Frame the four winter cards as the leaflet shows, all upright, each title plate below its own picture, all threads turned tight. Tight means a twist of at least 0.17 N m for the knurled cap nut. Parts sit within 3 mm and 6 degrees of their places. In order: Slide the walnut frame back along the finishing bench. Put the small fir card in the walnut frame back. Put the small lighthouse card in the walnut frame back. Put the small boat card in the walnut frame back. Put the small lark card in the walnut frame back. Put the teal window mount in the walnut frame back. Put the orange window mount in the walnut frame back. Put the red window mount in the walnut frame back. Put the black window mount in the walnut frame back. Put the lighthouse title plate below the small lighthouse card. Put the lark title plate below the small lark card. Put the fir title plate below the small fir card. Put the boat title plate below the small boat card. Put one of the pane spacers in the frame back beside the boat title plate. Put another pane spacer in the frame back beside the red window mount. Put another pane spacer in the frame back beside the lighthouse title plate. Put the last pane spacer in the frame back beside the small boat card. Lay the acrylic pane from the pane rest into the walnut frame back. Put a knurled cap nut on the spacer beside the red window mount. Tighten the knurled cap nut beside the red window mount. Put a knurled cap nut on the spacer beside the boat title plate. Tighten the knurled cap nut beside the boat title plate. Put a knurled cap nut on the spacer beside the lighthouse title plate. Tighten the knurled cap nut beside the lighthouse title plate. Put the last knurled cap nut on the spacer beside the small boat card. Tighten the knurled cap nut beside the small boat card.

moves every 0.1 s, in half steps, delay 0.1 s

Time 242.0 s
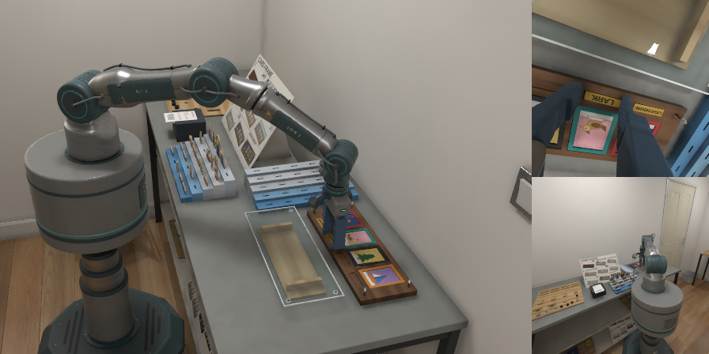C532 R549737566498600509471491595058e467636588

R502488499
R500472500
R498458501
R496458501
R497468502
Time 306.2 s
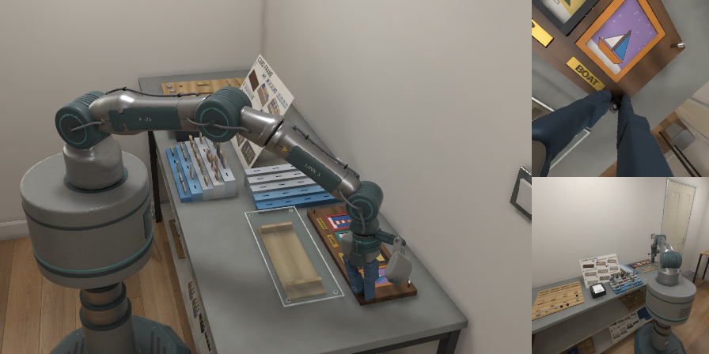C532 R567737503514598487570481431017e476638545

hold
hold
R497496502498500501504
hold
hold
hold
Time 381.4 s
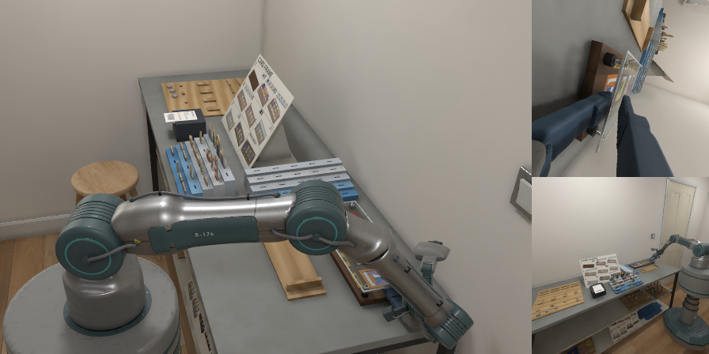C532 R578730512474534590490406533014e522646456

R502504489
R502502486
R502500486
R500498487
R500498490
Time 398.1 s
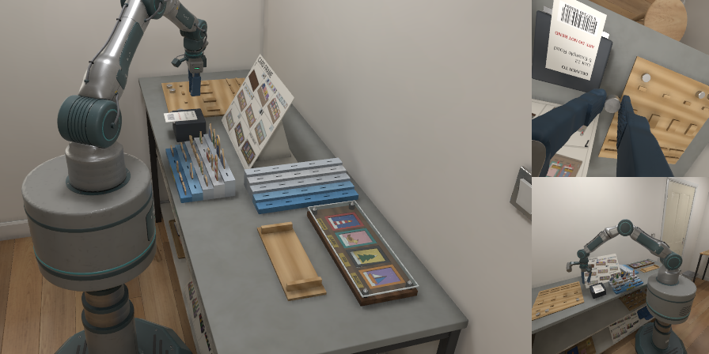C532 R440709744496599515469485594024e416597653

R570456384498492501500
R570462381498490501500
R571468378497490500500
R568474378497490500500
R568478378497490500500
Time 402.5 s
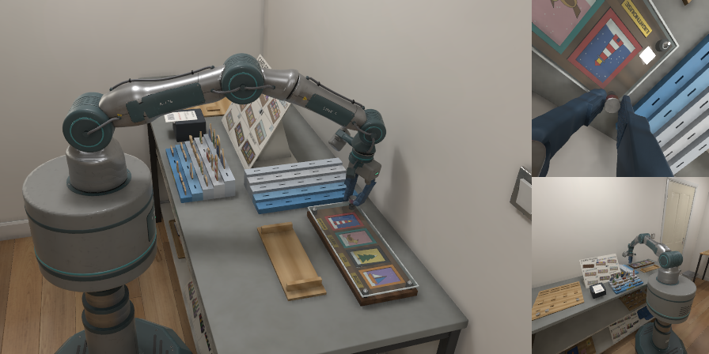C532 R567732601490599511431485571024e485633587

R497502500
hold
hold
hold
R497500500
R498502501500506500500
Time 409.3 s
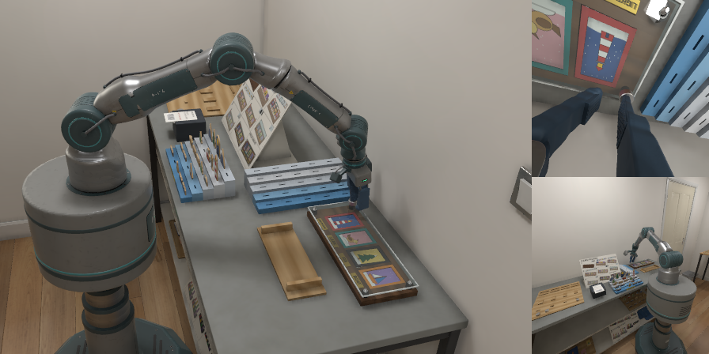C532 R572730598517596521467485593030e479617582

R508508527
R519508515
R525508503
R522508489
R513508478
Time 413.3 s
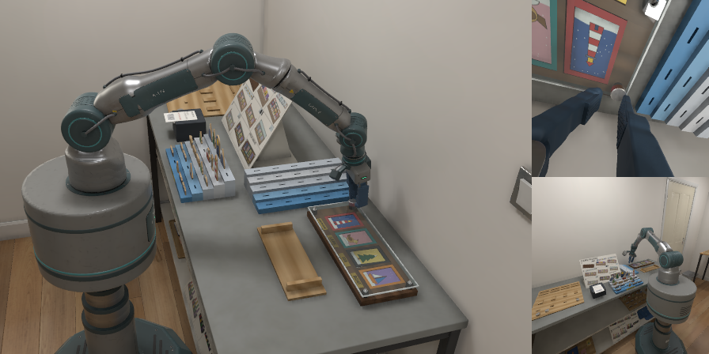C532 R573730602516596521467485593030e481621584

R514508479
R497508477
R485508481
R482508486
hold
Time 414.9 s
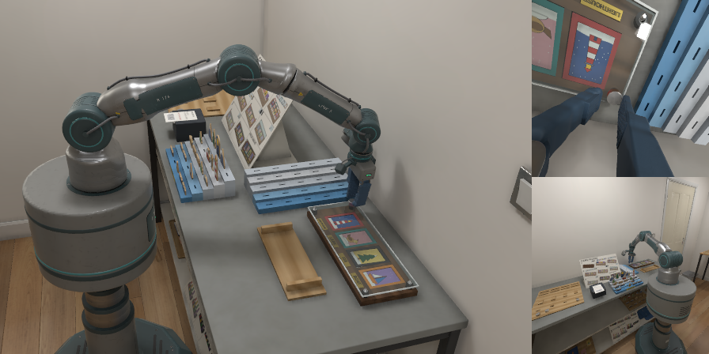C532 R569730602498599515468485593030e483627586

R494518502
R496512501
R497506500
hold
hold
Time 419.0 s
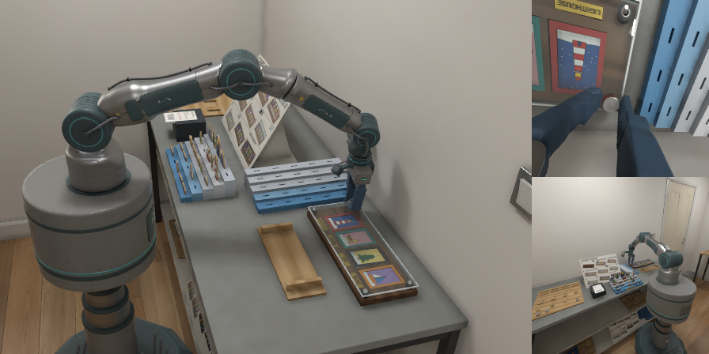C532 R569734603498599514484485598030e484630587

R490496500501434502500
R486496498501400502500
R485496494503388500500
R486496491502386499500
R486496488500386500500
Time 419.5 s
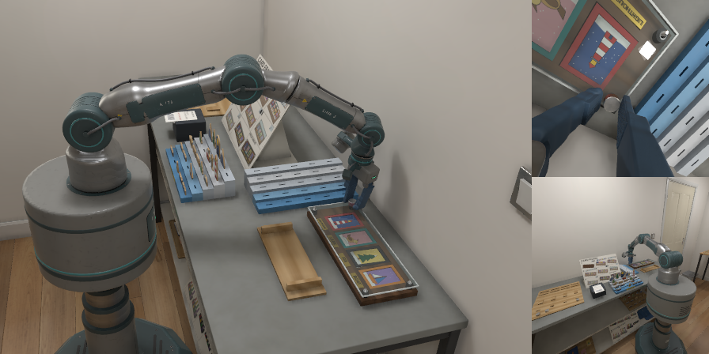C532 R567734602490599511433486573029e485634587

R490496487500386500500
R493498485500388500500
R498498484500388500500
R502502486498388501500
R503502490498412501471
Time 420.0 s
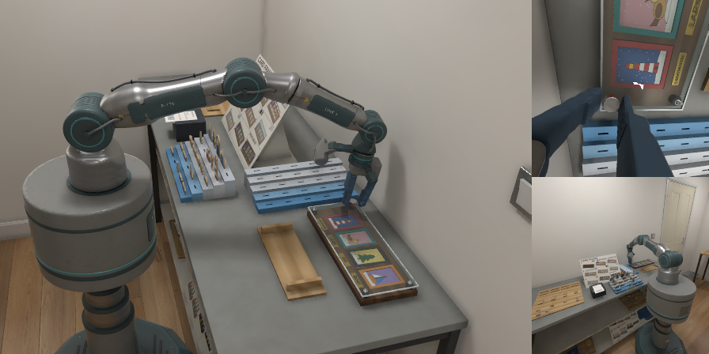C532 R566734598486599498402486484029e486636590

R502502496498454501500
R499500498
hold
R496500501502524499500
R495502506502566499500
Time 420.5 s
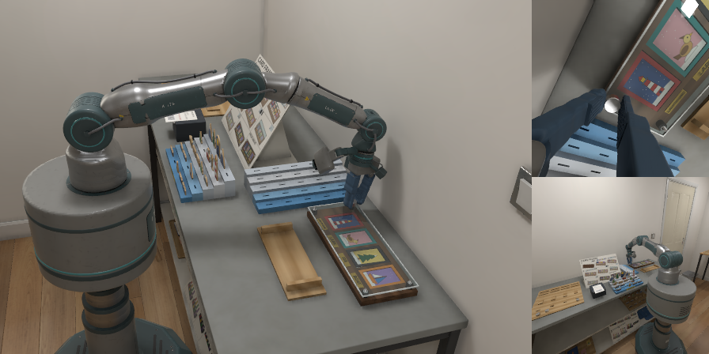C532 R567734597487599492417485447024e486638591

R493502510500600500500
R495502514498614501500
R498502517500616500500
R502502516500616497500
R504502515500616497500
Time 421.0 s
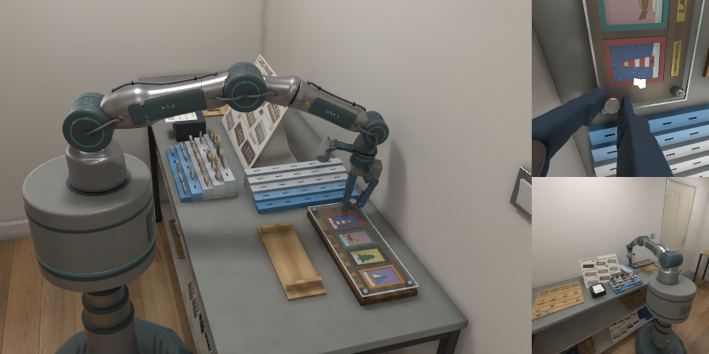C532 R566734599484599503403484519024e487639589

R508502514500616500500
R508502511500616500500
R512502509499616498500
R509502506500592500500
R504502502500550500500
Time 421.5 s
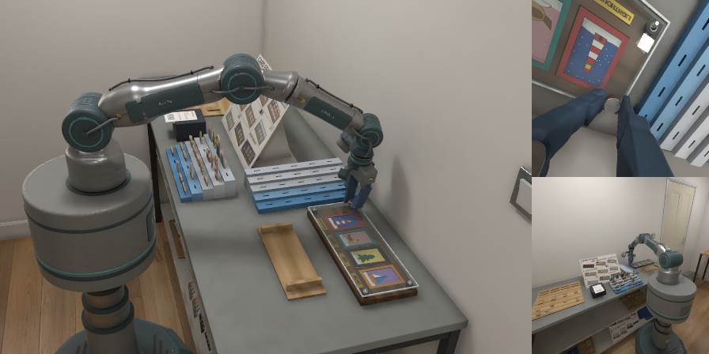C532 R569734602496599515472485595024e485631586

hold
hold
R498502501497502500510
R498502501497500500506
hold
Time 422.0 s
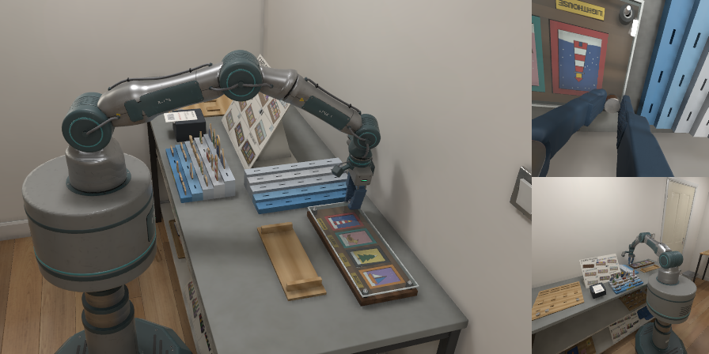C532 R569734602498599515484485598023e484630586

R500502500500500500500
R499502498500494500500
R493498498500456500500
R486496498500414500500
R485496497502390499500
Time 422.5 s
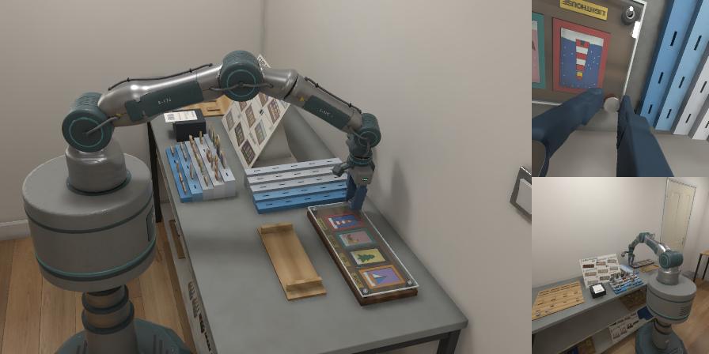C532 R569734602496599514474486596029e485631587

R485496494502386499500
R487496490500386500500
R488496487501388502500
R493496485501388502500
R495498484500388500500
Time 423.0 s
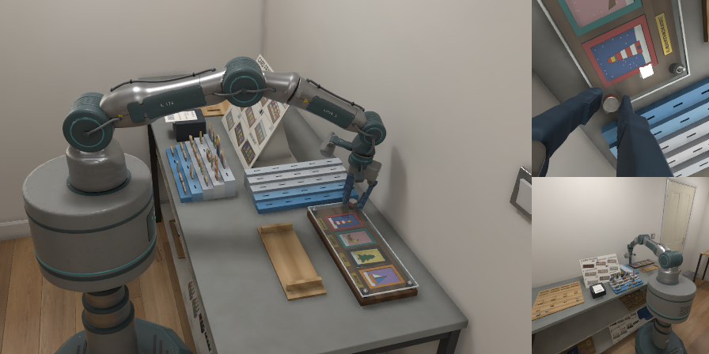C532 R566734600486599504404485523029e486636589

R499500486497388500500
R503500488499394498471
R502502493498430501500
hold
hold
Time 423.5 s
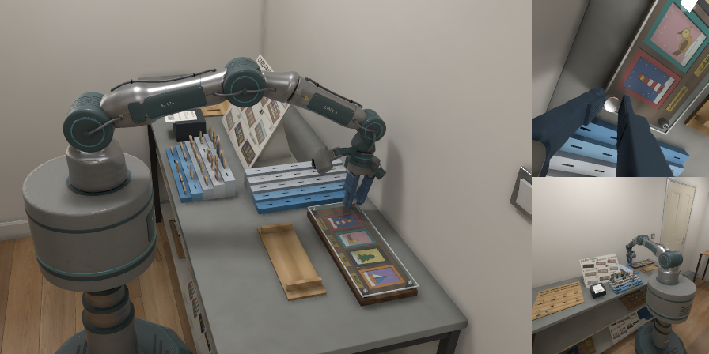C532 R567734597488599493415486449024e486637591

R497500500500508500500
R495502504500542500500
R493502508500580500500
R494502512500602500500
R495502514500608500500
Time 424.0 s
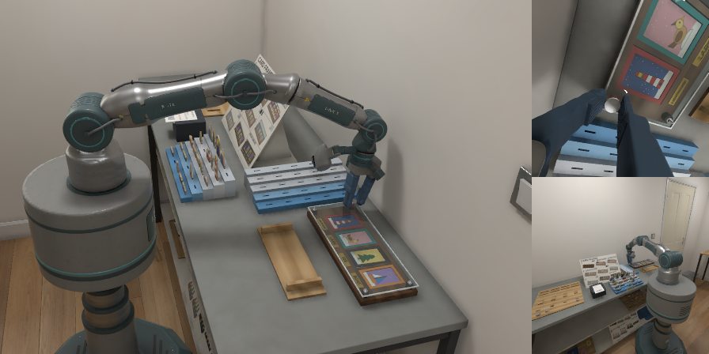C532 R567734598486599495406485470024e486638591

R498502514500608497500
R501502514500606497500
R503502510499590498500
R504502509500576500500
R503502508500566500500
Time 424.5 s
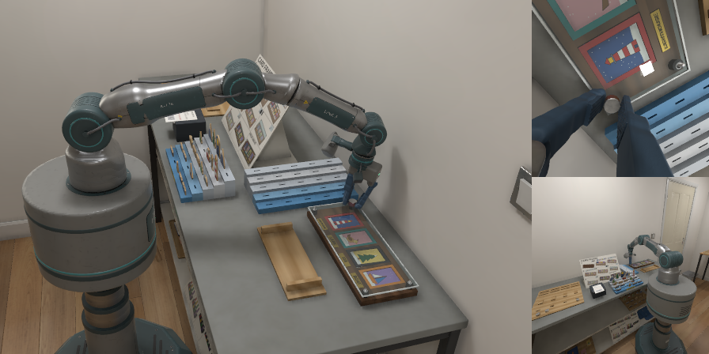C532 R567734601488599508420486558024e486636588

R505502506500564500500
R505502506499564498500
R505502504499564498500
R505502504499564498500
R505502504497560500500
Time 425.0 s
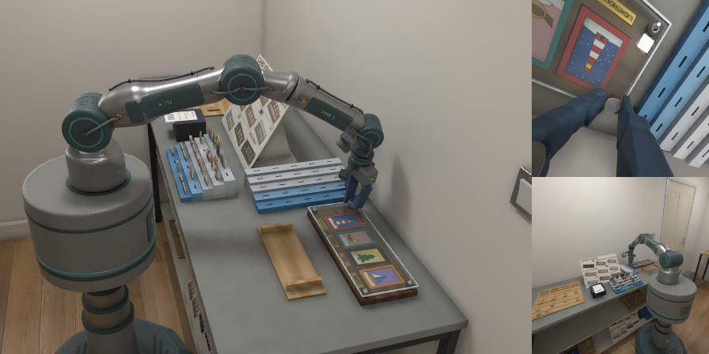C532 R568734602493599514457485589023e485633587

R504502502497540500500
hold
hold
hold
R498502501500500500510
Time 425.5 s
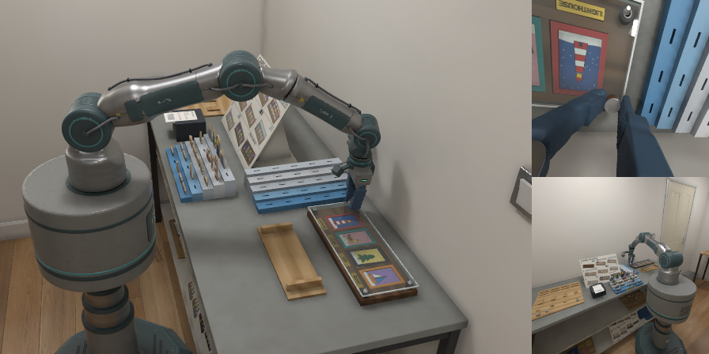C532 R569734602497599515484485598023e484630586

R498502501500500500506
hold
hold
R499496498
R498486501
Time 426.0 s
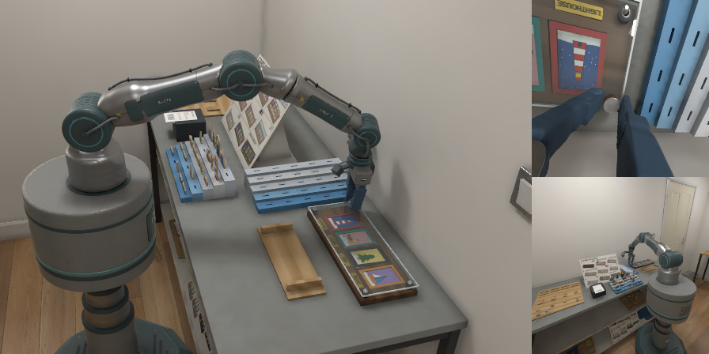C532 R569734603497599514485485598027e485630587

R498474501
R496460501
R496456501
R497464500
R498476501
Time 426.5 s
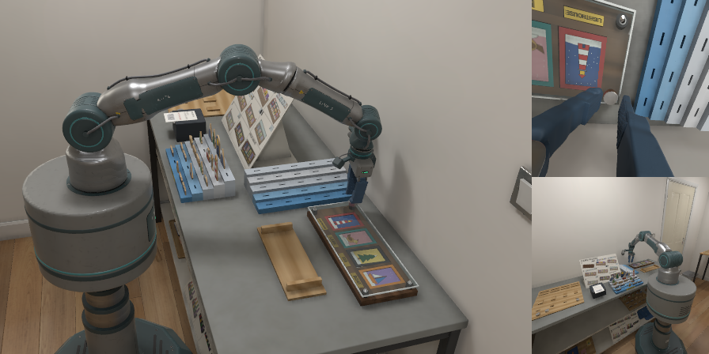C532 R569727603498599515484485598029e483626587

R498484501
R497488500
hold
R497496500
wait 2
R486476505
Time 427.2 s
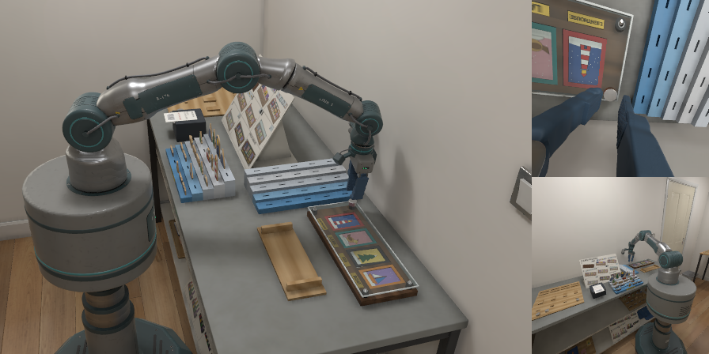C532 R569725603497599515484485598029e482625587

R473454513
R445432530
R417428546500498500500
R398428560
R389438569
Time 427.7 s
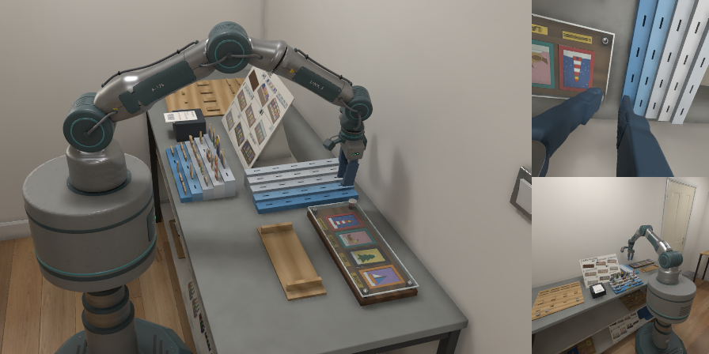C532 R560714608498599515484485598029e475610589

R390448576
R391456581498498501500
R393460587
R394464588501498502500
R395468590501498502500
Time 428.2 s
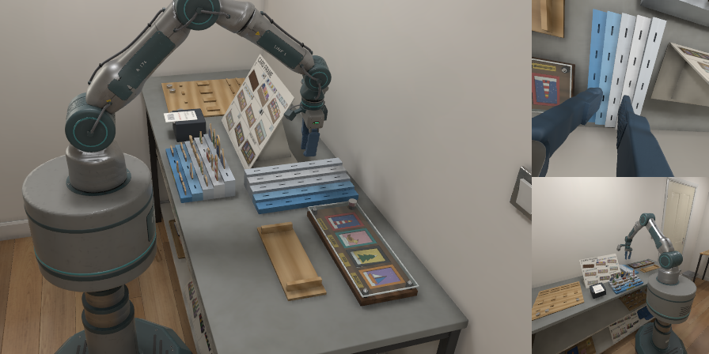C532 R532701627499599514483486597029e455588597

R396472592
R397476596500498503500
R400480599
R401484601501498502500
R405486603
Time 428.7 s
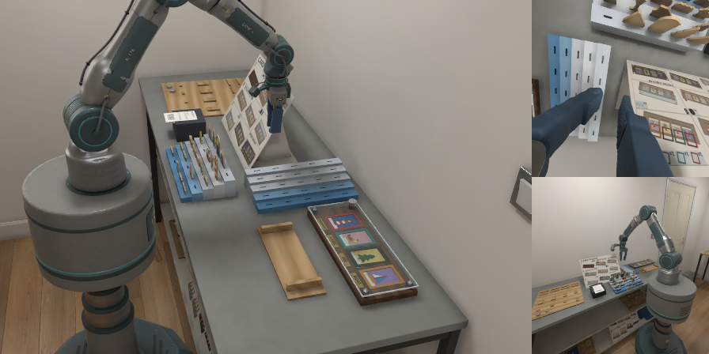C532 R507695651498599513481486597029e438578606

R406488604501498502500
R406492604
R408496607501498502500
R410498609
R412502609503498500500
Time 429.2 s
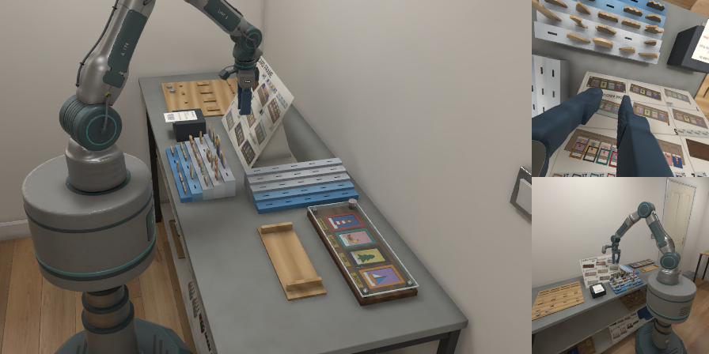C532 R483693677498599513480487597029e427575615

R412504609
R414510611
R415514613501498502500
R418518613
R419522615
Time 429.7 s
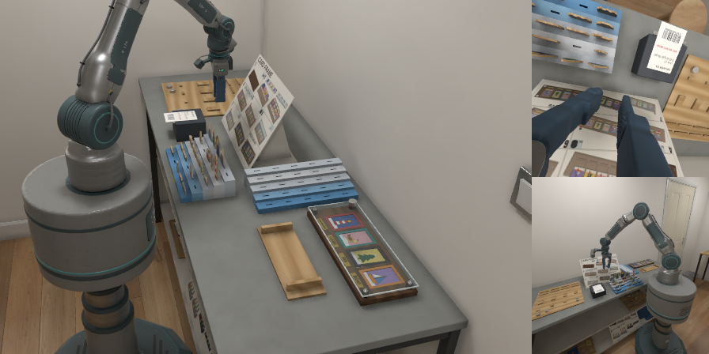C532 R461695704498599513479487597029e420579629

R420526613503498500500
R422532615
R425536613503498500500
R426542611
R428550610503498500500
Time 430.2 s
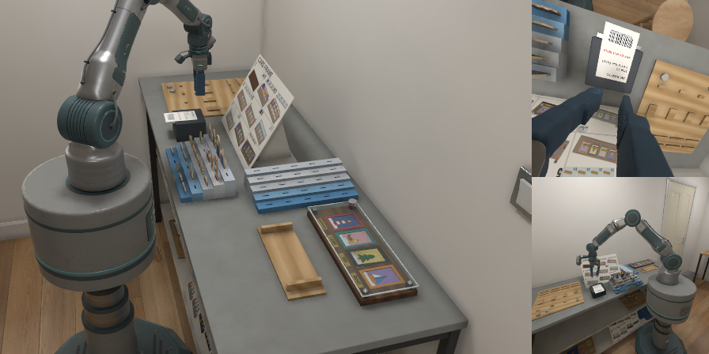C532 R441703733497599513478487597029e414591647

R430558609
R434568605503498500500
R441574598
R453574576
R467566555
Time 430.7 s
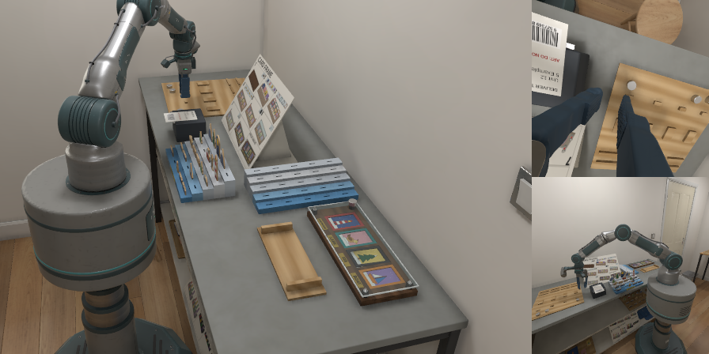C532 R424718759497599513476487596029e408613667

R480552533
R491538517
R495524506
R497514502
R497506500
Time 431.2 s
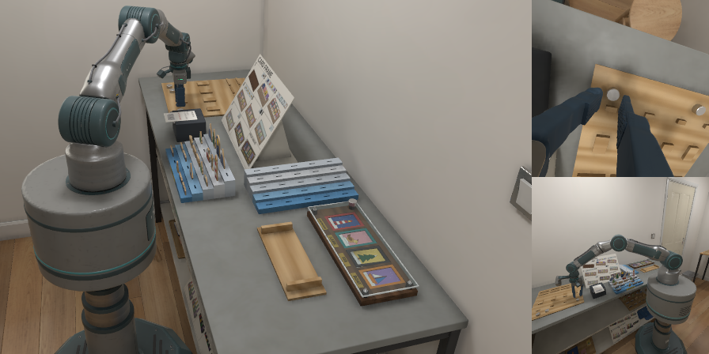C532 R419731768497599514477486596029e406626674

hold
R499498498
hold
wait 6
R499496496
hold
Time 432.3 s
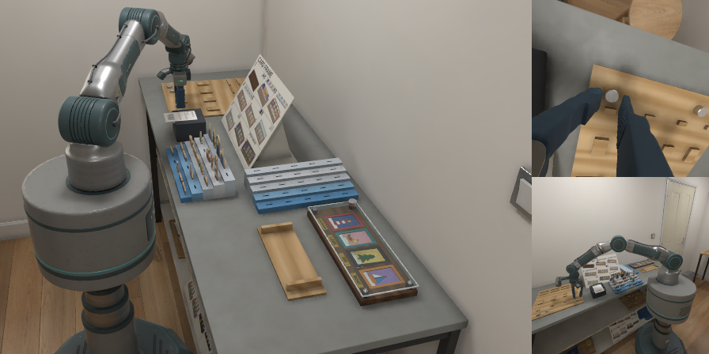C532 R419732768497599514476485596029e406627674

hold
hold
R497510500
R497522502500498500500
R497530502
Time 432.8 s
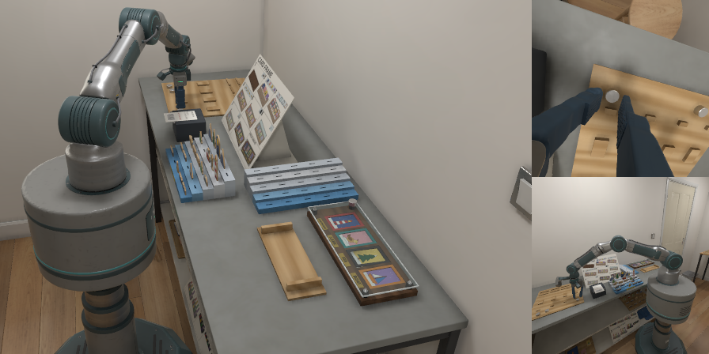C532 R419734768497599514476486596029e406629675

R498522501
R498520497
R498516497
R498512497
R499506496
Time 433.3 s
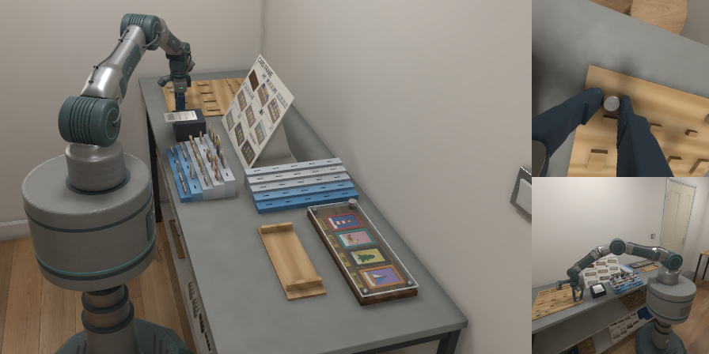C532 R419740769497599514476486596029e406632676

hold
hold
R499498498
R499498498500500500491
hold
hold
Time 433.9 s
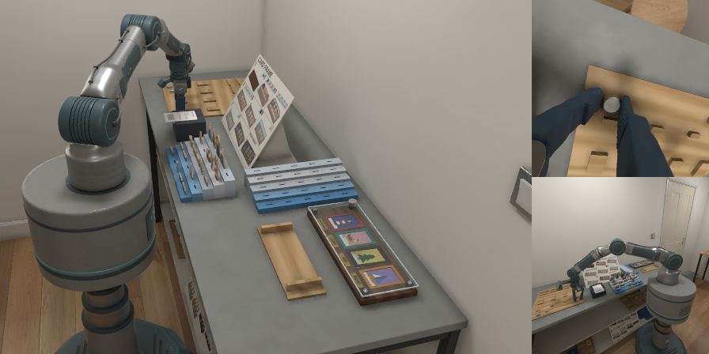C532 R419740769497599514476486596029e406633676

hold
hold
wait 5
R498480497
R498466497
R499458498
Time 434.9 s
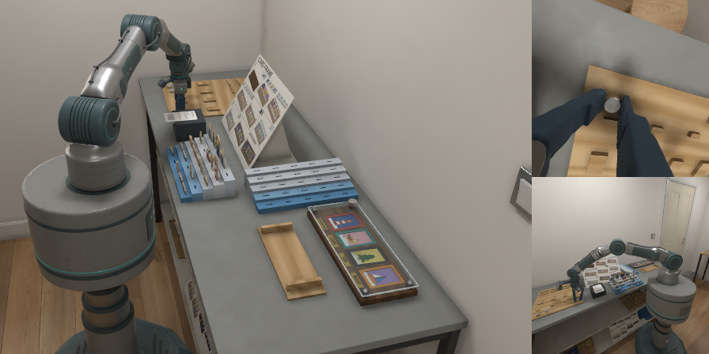C532 R419740769496599514476486596024e406632676

R499466498
R499474498
R499482498
R498488497
hold
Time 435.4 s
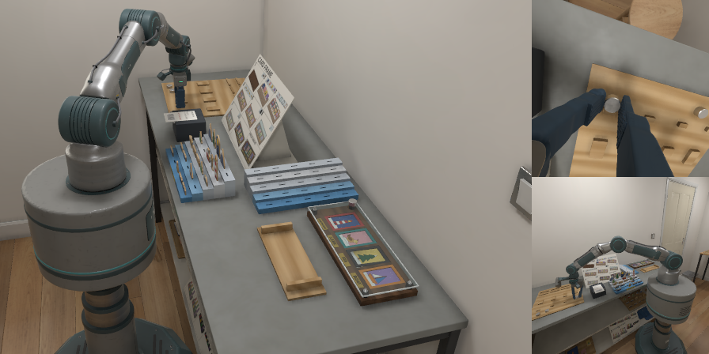C532 R419732769496599514476486596024e406628674

hold
hold
R504478489
R512454476500504500500
R525426451500510500500
R539416425500518500500
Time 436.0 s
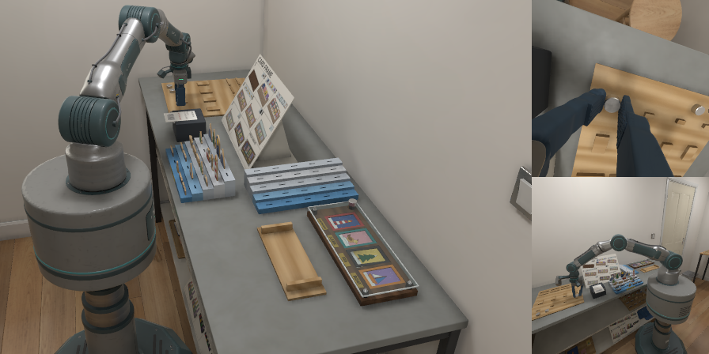C532 R420728767497599514476485596024e406624673

R550416407500522500500
R554424396500526500500
R558434391497528500500
R560442387497528500500
R562450383497528500500
